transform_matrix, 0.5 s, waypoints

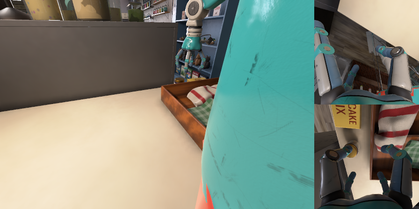R 290 -655 142, 2 -2 -100, -9 100 -3, 84, tips 0 -49 123, 49 0 123, 0 48 123, -48 0 123. L 350 202 228, 0 -1 -100, 59 -81 1, 58, tips 0 35 123, 97 0 108, 0 -36 123, -96 0 108. Base. Head -59 31. Camera 122 -77 294, 43 -73 -52, -86 -51 0
right matrix: -0.995 -0.093 0.025 0.290 -0.094 0.995 -0.024 -0.655 -0.022 -0.026 -0.999 0.142; gripper: 0.084; thumb: 0.000 -0.049 0.123; index: 0.049 0.000 0.123; middle: 0.000 0.048 0.123; ring: -0.048 0.000 0.123
left matrix: 0.809 0.588 -0.004 0.350 0.588 -0.809 -0.010 0.202 -0.008 0.006 -1.000 0.228; gripper: 0.058; thumb: 0.000 0.035 0.123; index: 0.097 0.000 0.108; middle: 0.000 -0.036 0.123; ring: -0.096 0.000 0.108
base: 0.000 0.000 0.000
head: -1.038 0.549

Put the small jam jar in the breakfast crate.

right matrix: -0.996 -0.094 0.001 0.327 -0.094 0.996 -0.007 -0.681 -0.001 -0.007 -1.000 0.122; index: 0.049 0.000 0.124; middle: 0.000 0.049 0.124
left matrix: 0.809 0.588 -0.004 0.350 0.588 -0.809 -0.009 0.202 -0.008 0.005 -1.000 0.228; index: 0.096 0.000 0.109; ring: -0.096 0.000 0.109
